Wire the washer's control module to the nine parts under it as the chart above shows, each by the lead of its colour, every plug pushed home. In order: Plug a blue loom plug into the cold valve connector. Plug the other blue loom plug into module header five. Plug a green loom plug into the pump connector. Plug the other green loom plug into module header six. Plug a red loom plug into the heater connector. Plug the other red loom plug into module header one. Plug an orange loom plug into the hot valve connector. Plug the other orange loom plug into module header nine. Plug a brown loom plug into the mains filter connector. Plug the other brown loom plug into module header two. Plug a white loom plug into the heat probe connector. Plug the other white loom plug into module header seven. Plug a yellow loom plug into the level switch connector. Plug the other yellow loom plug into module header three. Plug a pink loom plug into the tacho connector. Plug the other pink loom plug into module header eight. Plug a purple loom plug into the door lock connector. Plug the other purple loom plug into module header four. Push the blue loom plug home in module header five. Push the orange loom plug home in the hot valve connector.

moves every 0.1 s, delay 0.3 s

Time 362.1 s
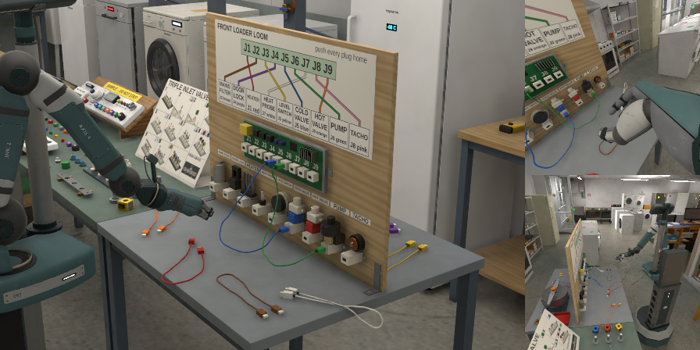C519 R457689726530558576589511456018t515523624i516570626m507543574e365588675

R501500499
hold
hold
hold
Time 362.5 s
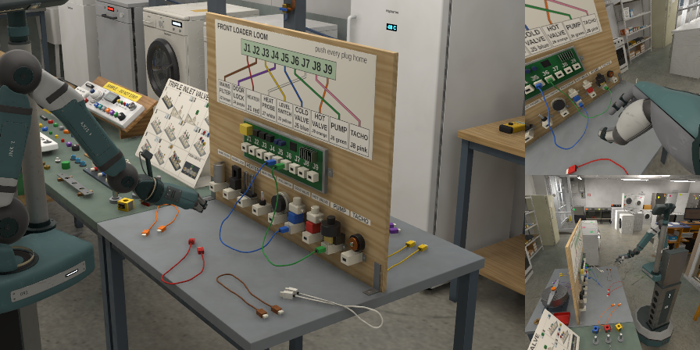C519 R453689735524558578592511463018t515523624i516570626m507543574e365588677

hold
R499508511501498499500 B500500500
R496518523502495497500
R494527536502492496500
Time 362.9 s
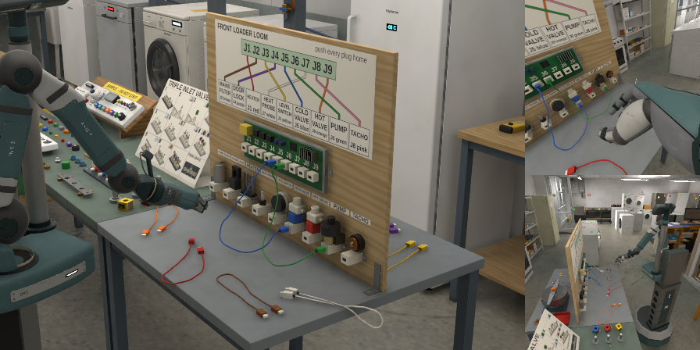C519 R453689735524558578592511463018t515523624i516570626m507543574e365588677

R491532545503490495500
R487535548505490494500
R484536549505490495500
R481536549505489495500
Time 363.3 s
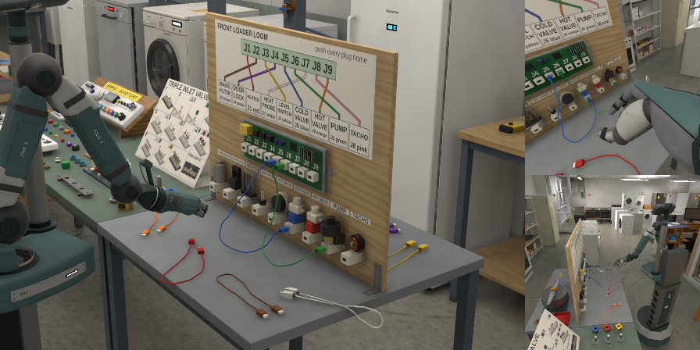C519 R452698746520555581596507471018t515523624i516570626m507543574e374592684

R480536547505490495500
R480540539504491496500
R481545529504493497500
R486541514
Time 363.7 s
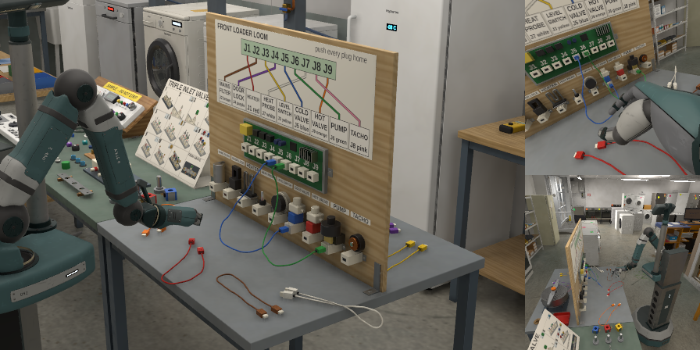C519 R445713767511548587599501487018t515523624i516570626m507543574e389604703

R492532502
R496518498
R498506499500500500500
hold
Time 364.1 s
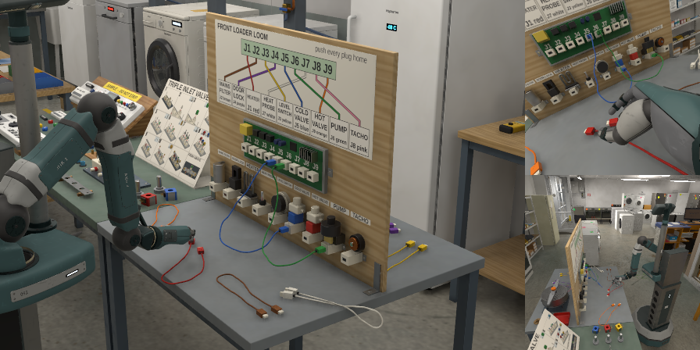C519 R439729777506545589600498495018t515523624i516570626m507543574e397622719

hold
R504503511500499500500
R508507524501498501500
R511510533501498501500
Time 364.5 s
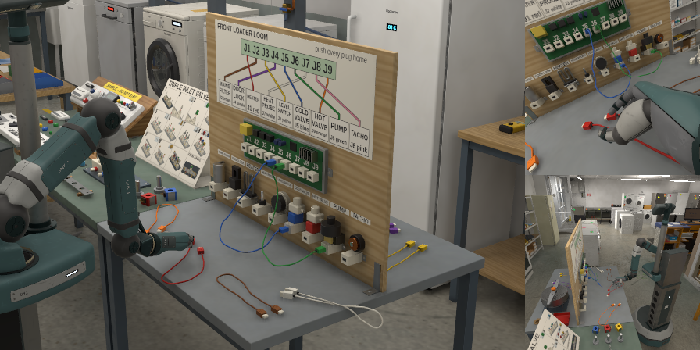C519 R438733777505544590600498495018t515523624i516570626m507543574e399626722

R512511535501498501500
R509514534501498501500
R506517529501498501500
R503515519
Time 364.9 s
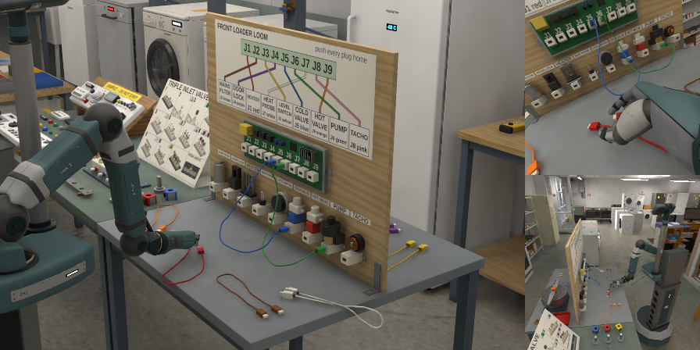C519 R441736786503543590600499497018t515523624i516570626m507543574e399630725

R501510510500499500500
R500505503
Rm499500501
hold
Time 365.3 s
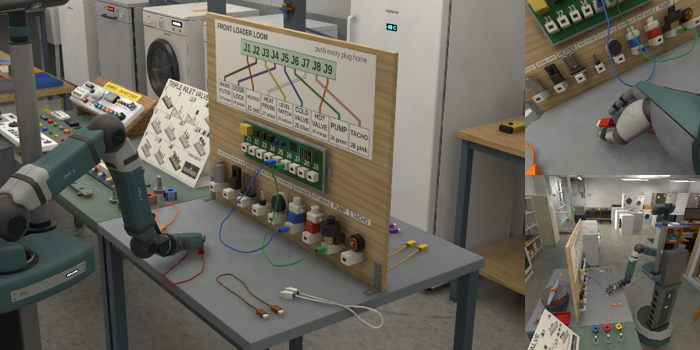C519 R444743798500542591600500500018t515523624i516570626m507543574e399639730

R500502500
hold
hold
hold
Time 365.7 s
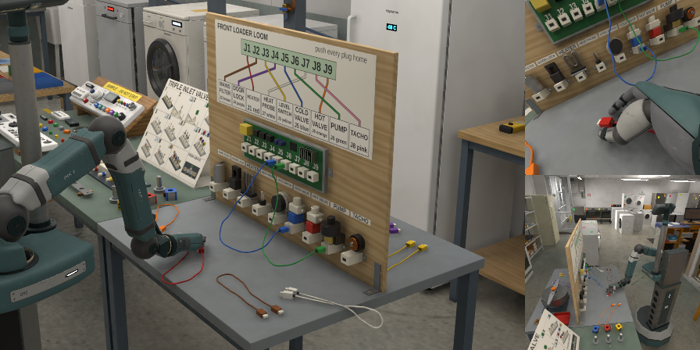C519 R444743799499543590600499501018t515523624i516570626m506543574e400640730

Rt500505500i500495500m501501500
hold
Ri500495500
Rt500504500i500494500
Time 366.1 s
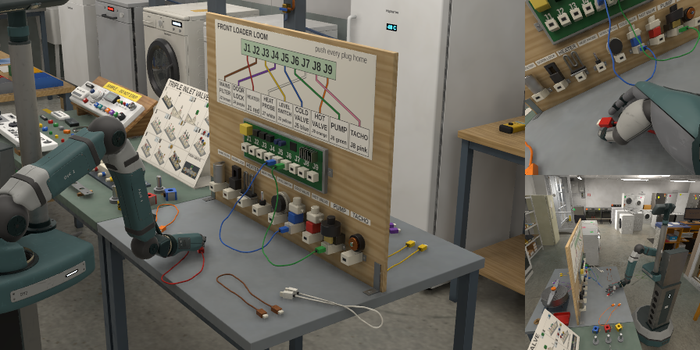C519 R444744799499543590600499501018t515523624i516570626m506543574e400640730

Rt500504500i500495500m500500501
Rt500504500i500494500
Rt500504500i500494500
Rt500503499i500495499
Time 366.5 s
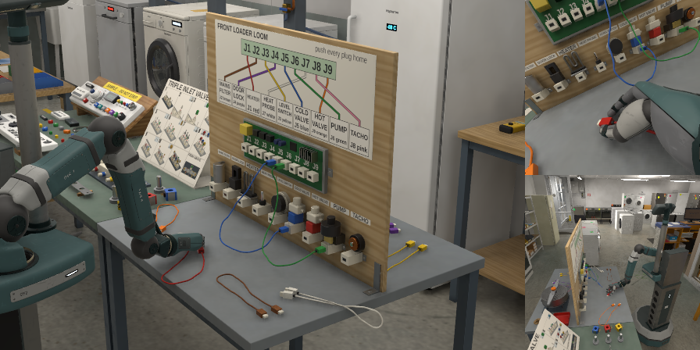C519 R444743799499543590600499501010t515528624i516564626m506544574e400640730

Rt500507498i501492497m500500498
Rt501511497i502488496m500500497
Rt501512497m500500497
Rm500500497
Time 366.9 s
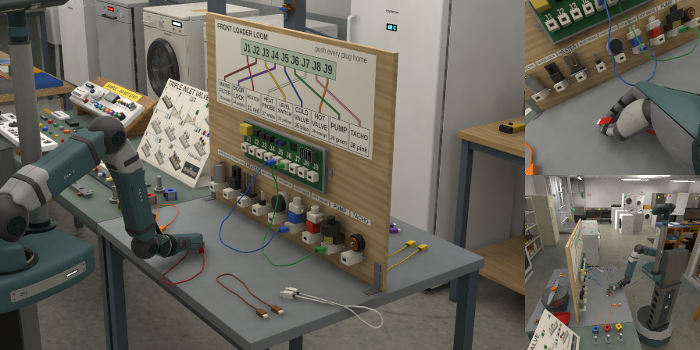C519 R444743799499543590600499501006t515530625i515560626m506543574e400640730

Ri502489496m500500497
Rm500500497
hold
Rt500508498i501492498m500500498
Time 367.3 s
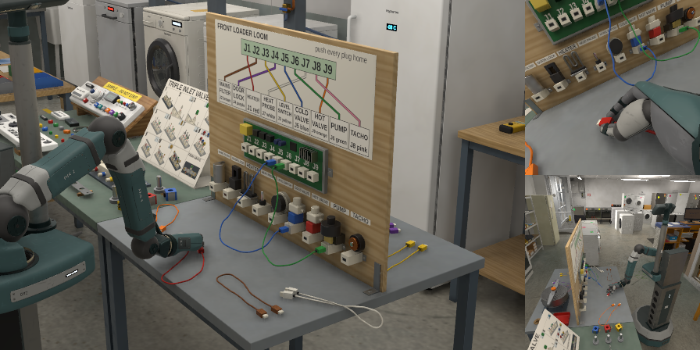C519 R444744799499543590600499501005t515531624i516559626m506543571e400640730

Rt500502499i500498499m500500501
Rt500499500i500501500
Rt500496500i500503500
Rt500495500i499506500
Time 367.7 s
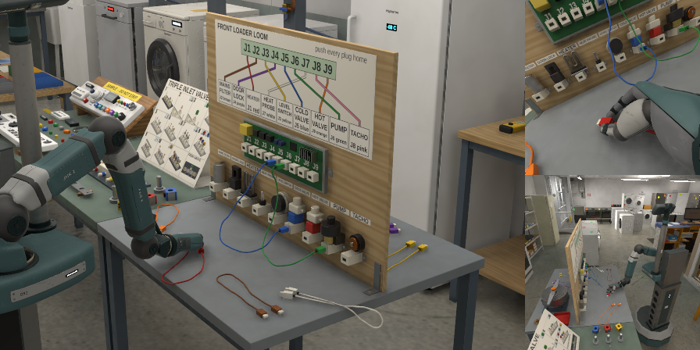C519 R444744799499543591600500501006t515531625i516559626m506544568e400640730

Rt500491500i499512500m500500502
Rt500496500i499509500m500500503
Ri500505500m500500504
Rm500500504
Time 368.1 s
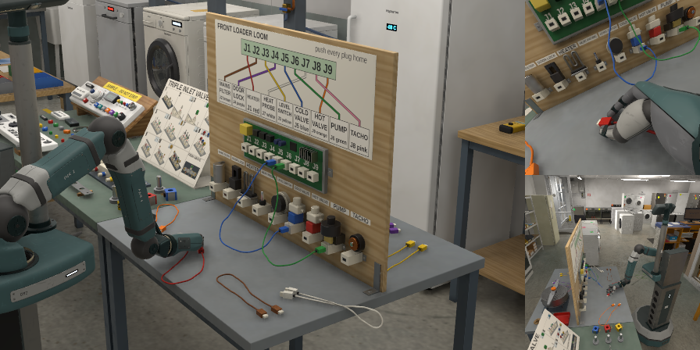C519 R444744799499542591600500501012t515526625i515563626m506544570e400640730

Rt500501500m500501504
Rm500501504
hold
hold
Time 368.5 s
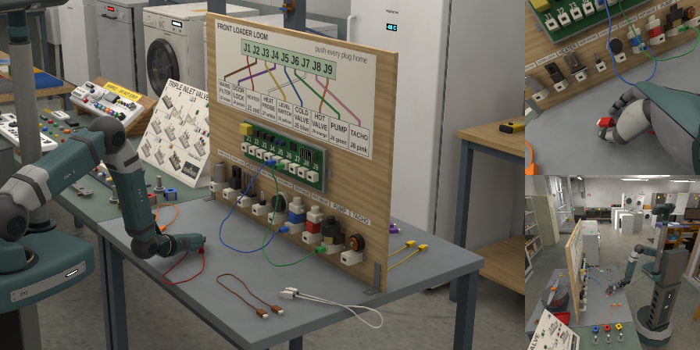C519 R444744799499543591600500501019t515523625i515571626m506543573e400640730

Rm501501501
hold
R497497491m501501500
R494492479500501500500
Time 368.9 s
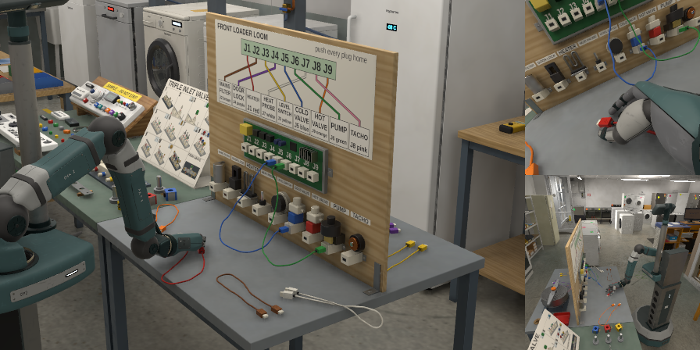C519 R444744799499543590600499501018t515524625i515571626m506543576e400640730

R491485467500502500500m500501499
R488479457499503499500m499500498
R488480459499503499500
R491484467499502499500
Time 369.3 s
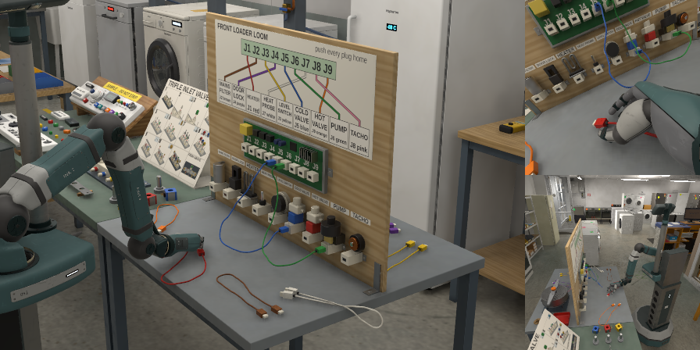C519 R443741793501543590600499500019t515524625i515571626m507544576e400637729

R495491481
R498497493500501500500
hold
R499500500
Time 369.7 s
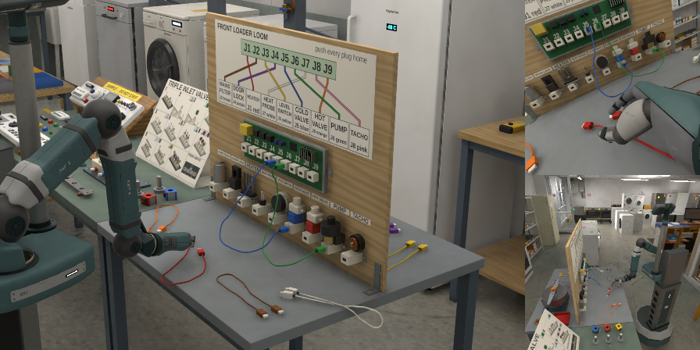C519 R438734777505545589600498495019t515524625i515570626m506544574e399627722

R499499500
R501489501
R503476503
R507460498494500499500
R513449489486499499500
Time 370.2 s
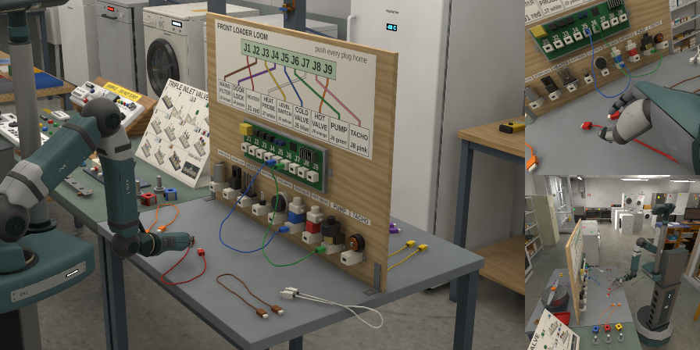C519 R438733777505544589600498495019t515524625i515570626m506544574e399626721

R517449479478499500500
R520457471473497502500
R520463467471496503500
R520465466471494505500
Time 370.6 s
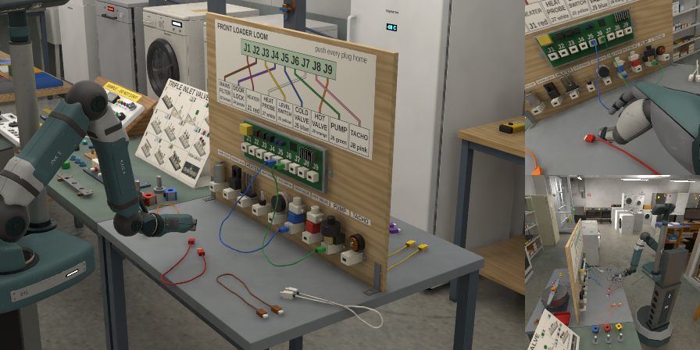C519 R440721776505550586600497496019t515524625i515570626m506544574e391610711

R518466465472492507500
R517466465473490508500
R514471469477490508500
R511478475483492507500
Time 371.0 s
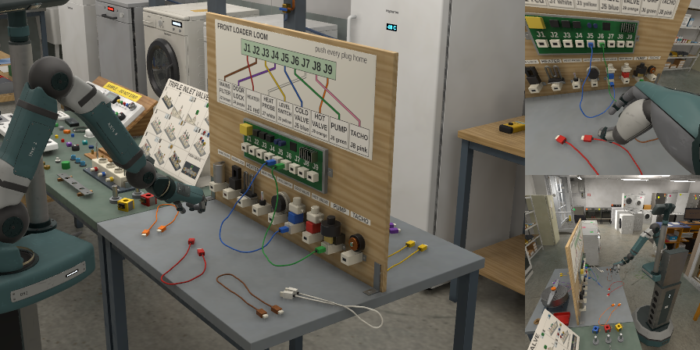C519 R448704763499579561600500501019t515524625i515570626m506544574e377594691

R507487484490495505500
hold
hold
hold
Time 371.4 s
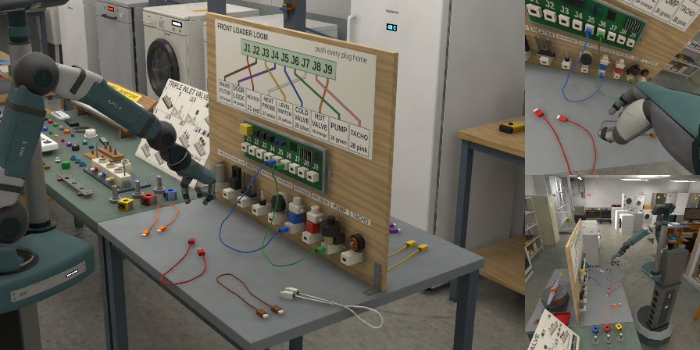C519 R454690747482595526598515514019t515524625i515570626m506544574e372591684

hold
hold
hold
R500501500
hold
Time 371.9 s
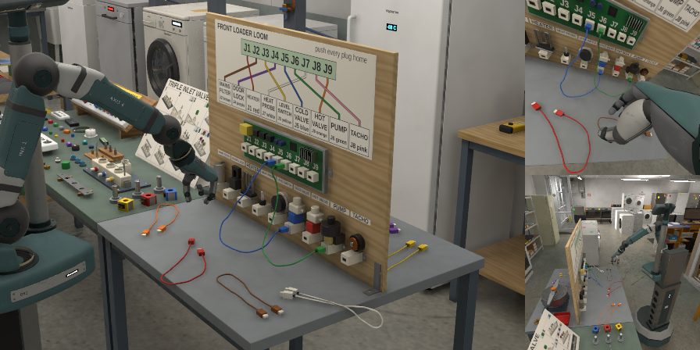C519 R454689745479595523597518515019t515524625i515570626m506544574e373591684

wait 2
B494500500
B482500500
B467500501
B454500502
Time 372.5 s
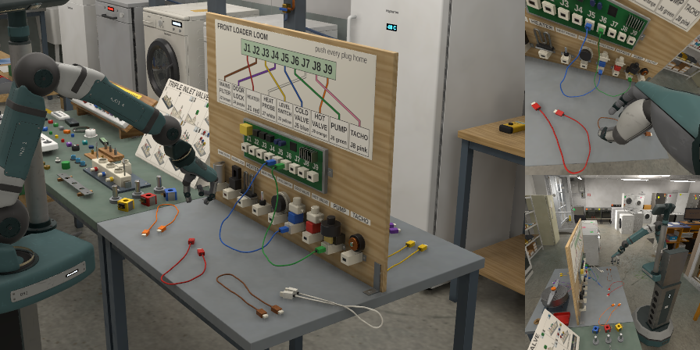C519 R454689745479595523597518515019t515524625i515570626m506544574e373591684

B446500503
B445500503
B450500502
B460500501
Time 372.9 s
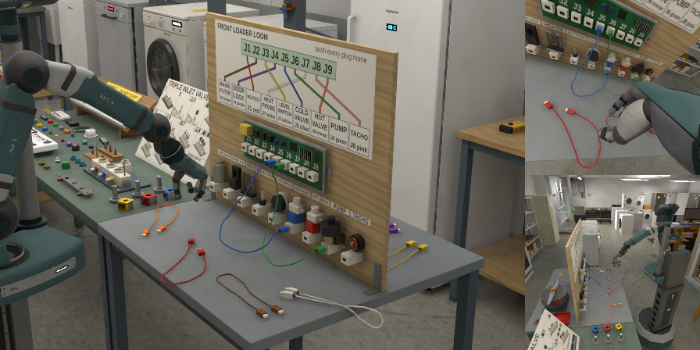C519 R447689751479595523597518515019t515524625i515570626m506544574e363591692

B473500501
hold
hold
hold
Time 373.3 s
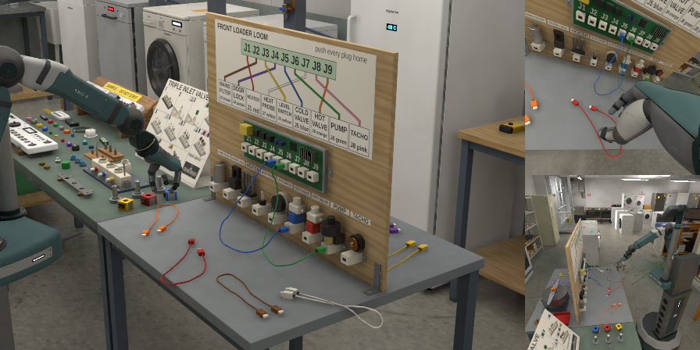C519 R427689768480595522597517515019t515524625i515570626m506544574e346591706

hold
hold
hold
hold
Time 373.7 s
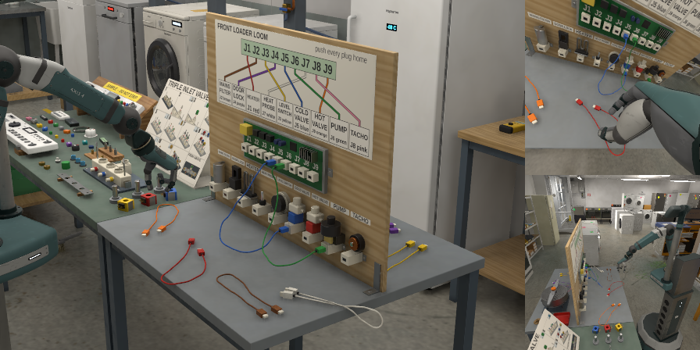C519 R426689769479595523597518515019t515524625i515570626m506544574e344591708

R502514503505504497500
R505529508511509494500
R509544511517513493500
R512554513522516491500
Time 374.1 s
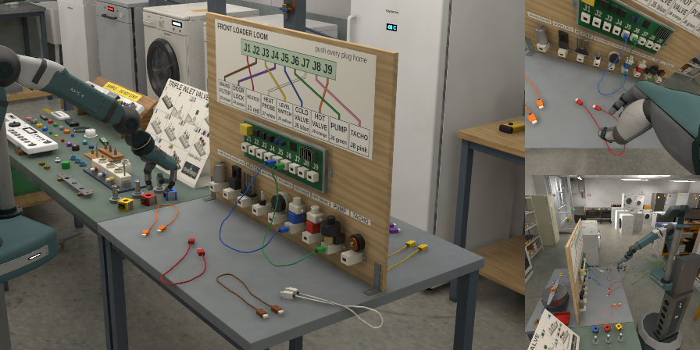C519 R426689769479595523597518515019t515524625i515570626m506544574e344591708

R512560514525516491500
R511558514526514492500
R508549511523511493500
R505536508517507495500
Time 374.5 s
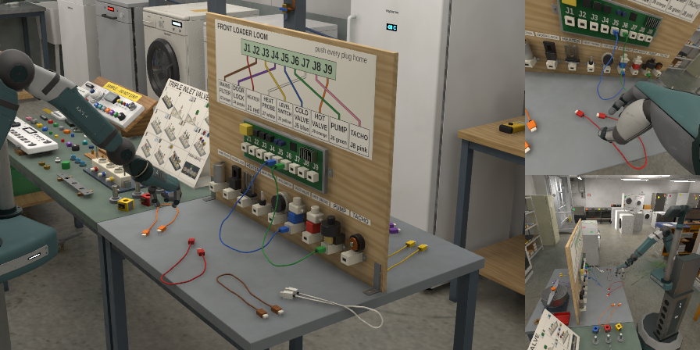C519 R429703774492590542600507503019t515524625i515570626m506544574e353596714

R503520504510504497500
hold
hold
hold
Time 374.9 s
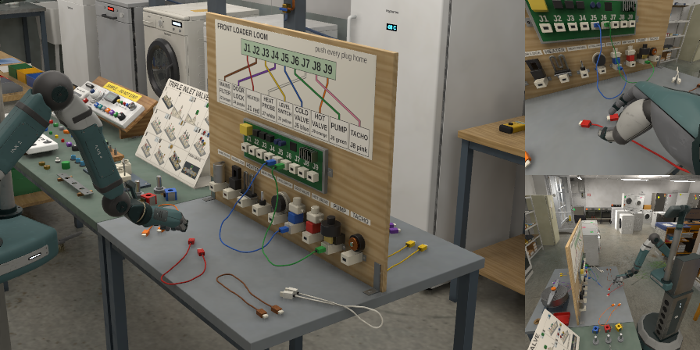C519 R434725780512571570599498485019t515524625i515570626m506544574e371612727

R506506509500499501500
R511513520501499501500
R515518527502499501500
R516521529502499501500
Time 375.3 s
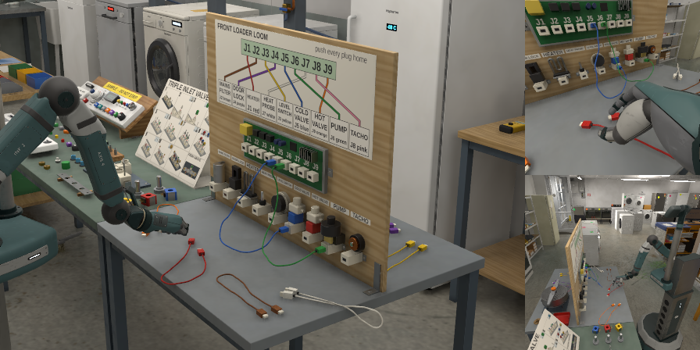C519 R435728781515566573598497483019t515524625i515570626m506544574e373614728

R513523527502499501500
R509524522501498501500
R506519515
R503513508
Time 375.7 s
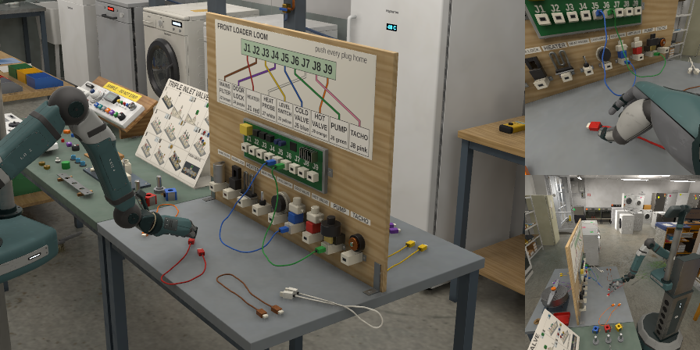C519 R441735792512565575599499485019t515524625i515570626m506544574e377623734

R500506503
hold
hold
hold
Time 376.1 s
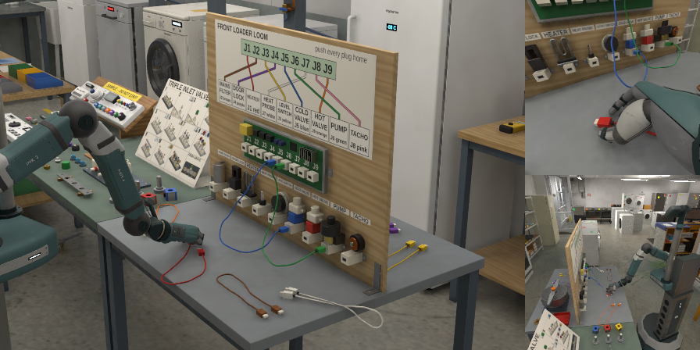C519 R444744799510564576599500486019t515524625i515570626m506544574e381632739

Rt500505500i500494500
hold
Ri500493500
Rt499505500i500493500
Rt499504500i500493500
Rt499504500i500493500
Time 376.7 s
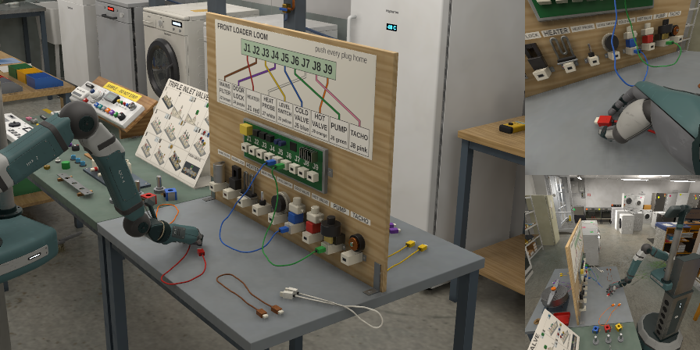C519 R443744799510564576599500487013t516527625i516567626m506544574e381632739

Rt499501499i500496499
Rt500505498i501493497m500500499
R500501500t501510497i502490496m500500497
Rt500509498i501492498
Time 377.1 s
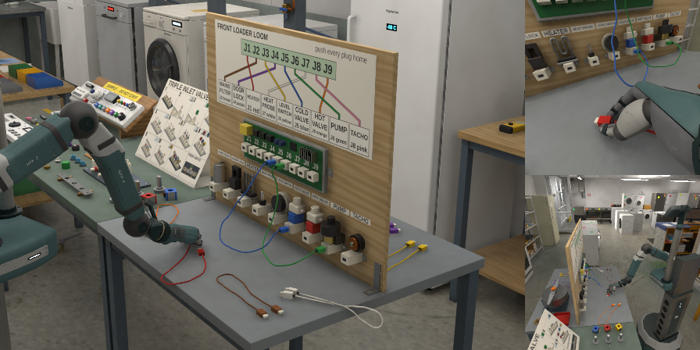C519 R443744799510564576599500486007t516530625i515561627m506544574e381632739

Rt500506499i501496499m500500497
Rm500500497
Rt500507498i501495498m500500497
Rt499506499m500500497
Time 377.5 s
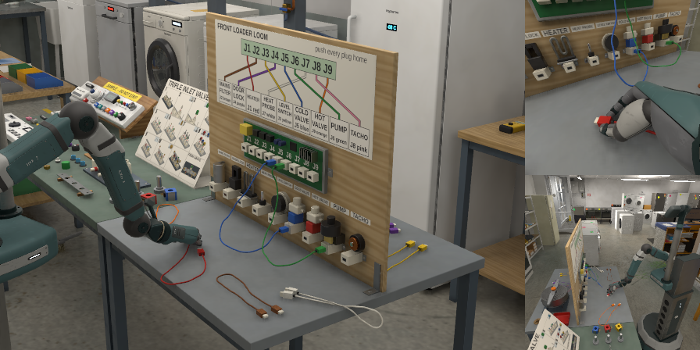C519 R443744799510564576599500486006t516530624i516559625m506544572e381632739

Rm500500497
R500497500t500508498i501492498m500500497
R498491499t500511497i501490497m500500497
R497480496501501499500t501509497i501492497m500500497
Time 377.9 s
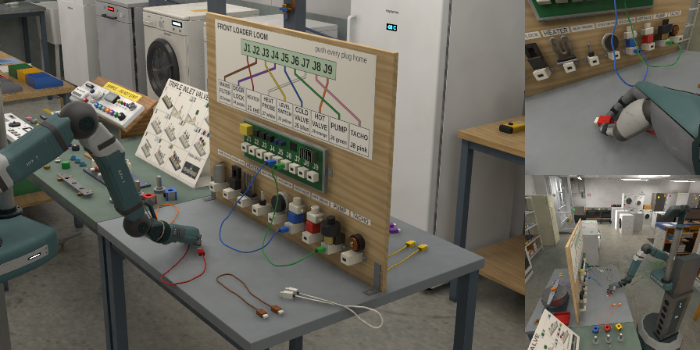C519 R443744799510564576599500486006t516531624i516560626m506544569e381632739

R497468493504502499500m500500497
R502461489510505499500
R510459485518509498500
R516461483523511497500t501510497i502490497
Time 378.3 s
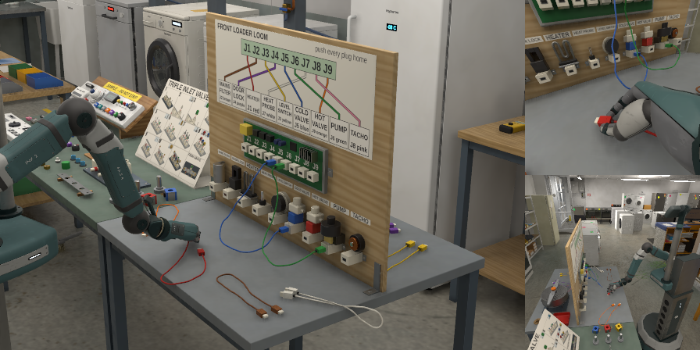C519 R443740799511564576599500486006t516531624i516559626m506545565e379629738

R519463484525511497500t501512497i502488497
R517469486523509498500t501514496i502486496
R513475488519506498500t501516495i502484494
R509484492513504498500t502517494i503482493
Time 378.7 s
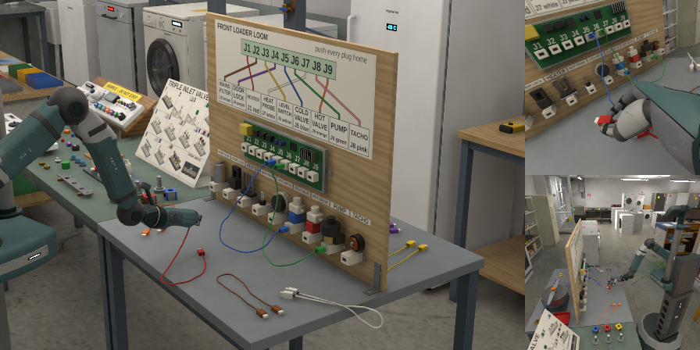C519 R447722793522544587597501474006t516531624i516560625m506545563e377621732

Rt501512497i502488496m500501499
R501499499t501508498i501492498
hold
hold
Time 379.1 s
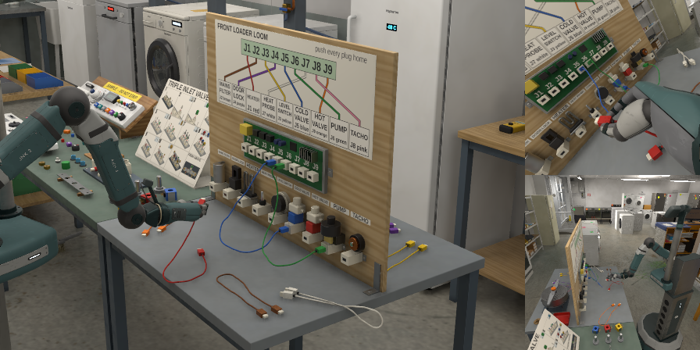C519 R453710788533518593594506466005t516532624i516559625m506544563e378621730

hold
R500500499 B496500501
B484500503
B468500505
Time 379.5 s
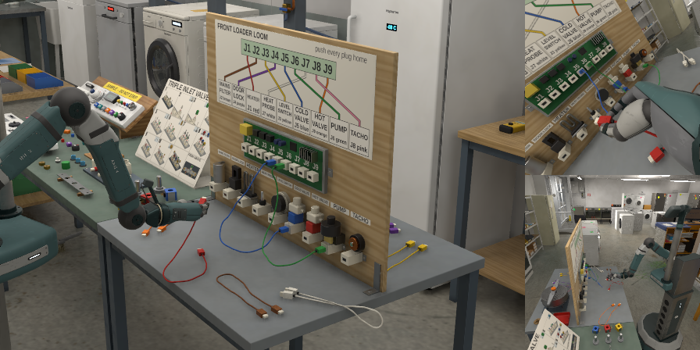C519 R453709788533517593594506466006t516531624i516560626m506545562e379621730

R498499502 B455500506
B449500507
B451500507
B460500506
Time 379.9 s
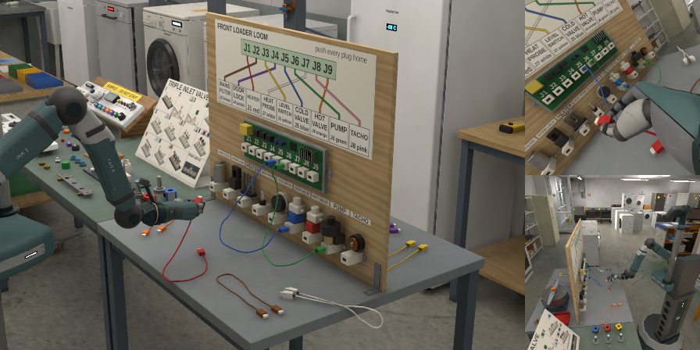C519 R450710791533517593594507466006t516531624i516560626m506545562e373621734

B474500504
B492500504
B509500512
B525500527
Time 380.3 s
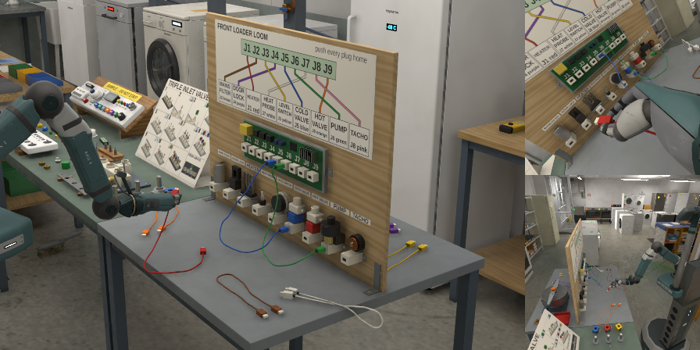C519 R431709807531517593594506467006t516531624i516560626m506545562e357621748

R500500501 B537501544
B547502557
R500500501 B552503564
B554503565
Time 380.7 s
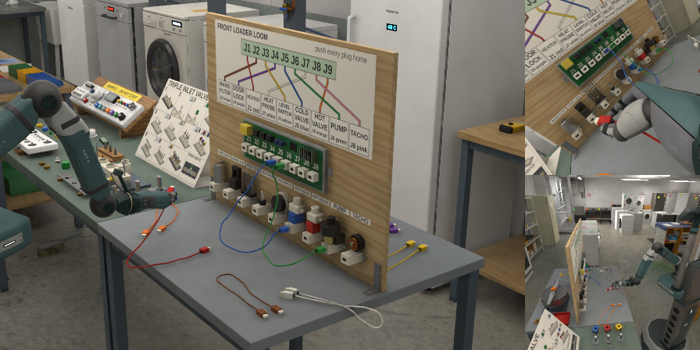C519 R427709813527517595596506472006t516531624i516560626m506545562e357621750

B550503560
B542502550
B531501537
R499500499 B517500520
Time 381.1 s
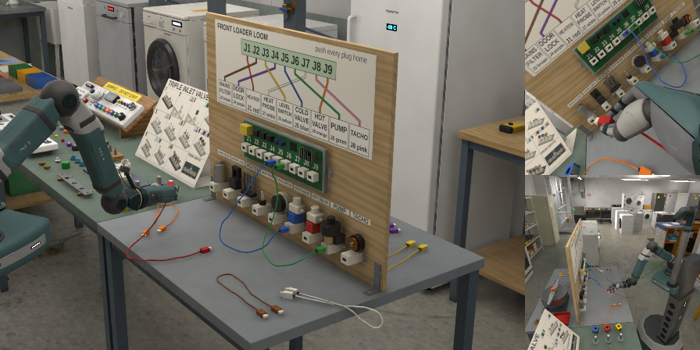C519 R426709827508517598599506490006t516531624i516560626m506545562e369621751

B505500502
R499499499 B499500485
B498500469
R502500499 B499500454
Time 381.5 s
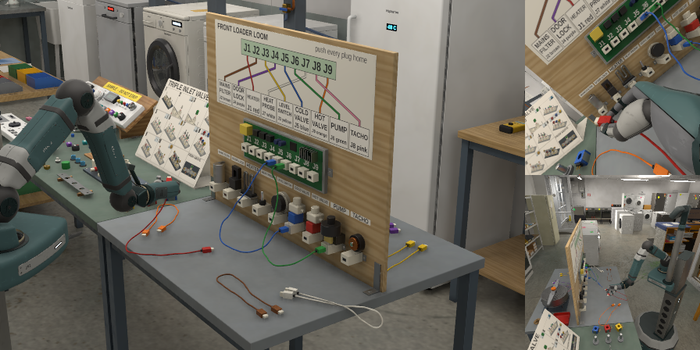C519 R425710834497517598600507502006t516531624i516560626m506545562e376621753

R502500499 B500500442
R501500499500500500500 B500500433
B499500430
B499500430
